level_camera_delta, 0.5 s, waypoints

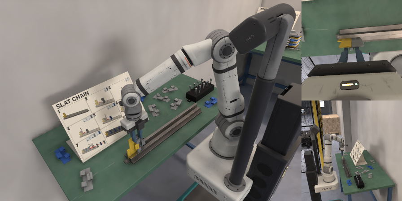R -102 659 644, 1 100 -1, 73 0 68, 23. Base. Camera 782, -4 58 81, 100 6 0

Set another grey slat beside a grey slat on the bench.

R479411533500485504514 B500500500
